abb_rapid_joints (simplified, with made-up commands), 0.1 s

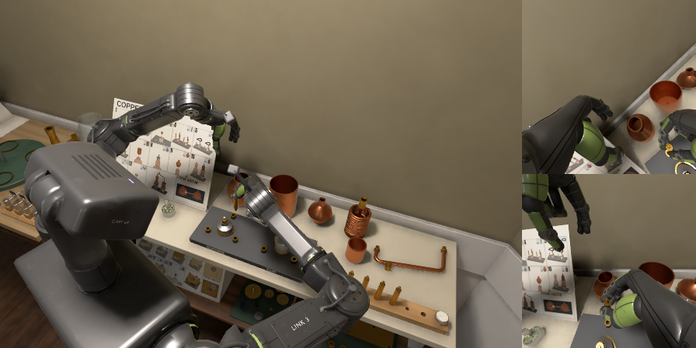R joints 75 15 -80 99 -131 50 -88, 479 166 142, -16 68 -72, 98 22 -1, 6, tips 15 36 124, 24 54 125, 6 58 126, -10 43 56, -22 42 51. L joints 87 48 -57 107 62 -103 57, 517 243 266, 0 0 -100, -98 -19 0, 58, tips 15 -10 124, 23 -83 126, 6 -83 125, -10 -40 66, -21 -39 60. Torso joints 417. Base. Camera -34 -410 909, 55 51 -67, 68 -73 1
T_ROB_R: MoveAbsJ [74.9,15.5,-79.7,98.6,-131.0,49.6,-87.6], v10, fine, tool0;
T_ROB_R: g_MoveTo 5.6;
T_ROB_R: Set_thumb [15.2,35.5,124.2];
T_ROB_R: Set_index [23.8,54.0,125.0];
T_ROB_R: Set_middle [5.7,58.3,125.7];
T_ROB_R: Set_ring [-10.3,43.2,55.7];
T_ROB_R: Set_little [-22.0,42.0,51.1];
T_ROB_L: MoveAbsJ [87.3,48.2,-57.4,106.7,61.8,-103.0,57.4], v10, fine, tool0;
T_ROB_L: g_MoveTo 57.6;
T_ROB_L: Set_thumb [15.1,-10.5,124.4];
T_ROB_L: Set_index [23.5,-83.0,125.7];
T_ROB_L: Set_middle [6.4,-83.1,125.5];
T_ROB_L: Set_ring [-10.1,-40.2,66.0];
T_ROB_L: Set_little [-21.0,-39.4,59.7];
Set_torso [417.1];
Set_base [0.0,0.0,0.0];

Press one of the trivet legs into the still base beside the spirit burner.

T_ROB_R: MoveAbsJ [73.5,13.4,-80.6,96.7,-133.2,48.7,-87.1], v150, fine, tool0;
T_ROB_R: g_MoveTo 0.0;
T_ROB_R: Set_thumb [15.8,48.6,120.1];
T_ROB_R: Set_index [22.6,48.8,123.1];
T_ROB_R: Set_middle [5.9,51.0,122.4];
T_ROB_R: Set_ring [-10.1,42.7,55.6];
T_ROB_R: Set_little [-21.5,41.6,51.0];
T_ROB_L: MoveAbsJ [87.3,48.1,-57.4,106.7,61.8,-103.1,57.4], v10, fine, tool0;
T_ROB_L: g_MoveTo 58.0;
T_ROB_L: Set_thumb [15.2,-10.5,124.4];
T_ROB_L: Set_index [23.5,-83.1,125.7];
T_ROB_L: Set_middle [6.4,-83.7,125.5];
T_ROB_L: Set_ring [-10.2,-40.3,65.2];
T_ROB_L: Set_little [-20.7,-39.4,59.9];
